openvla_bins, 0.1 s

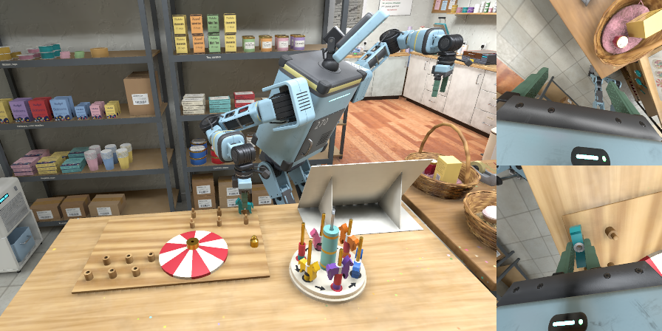R -14 145 1233, 2 90 44, 9 44 -89, 18. L 869 -337 1448, 2 90 43, -69 33 -64, 110. Base. Camera 727, -2 -90 -44

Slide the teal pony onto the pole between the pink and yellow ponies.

128 126 127 128 128 128 1 128 128 128 128 128 128 255 128 128 128
